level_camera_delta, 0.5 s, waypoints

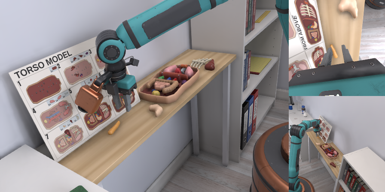R -133 463 815, 0 99 11, 87 5 -49, 31. Camera 1292, -6 47 88, 99 13 0

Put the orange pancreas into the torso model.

R458546480500496500500
